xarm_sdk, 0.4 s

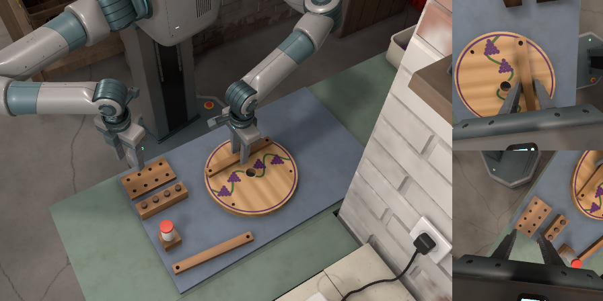R 393 -442 925, 0 0 -100, 96 29 0, 59. L 529 -155 831, -1 0 -100, -99 14 0, 38. Base. Camera 1108 -698 1966, -44 37 -81, 65 76 -1
right.set_servo_cartesian([393.2, -441.6, 924.8, -179.9, -0.2, 107.2])
right.set_gripper_position(391)
left.set_servo_cartesian([529.3, -155.2, 830.6, 179.8, -0.3, -98.0])
left.set_gripper_position(251)
base.move(0.0, 0.0, 0.0)

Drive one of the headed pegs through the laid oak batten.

right.set_servo_cartesian([466.0, -392.3, 886.2, -180.0, 0.0, 104.5])
right.set_gripper_position(292)
left.set_servo_cartesian([529.9, -155.5, 830.4, 179.8, -0.1, -97.9])
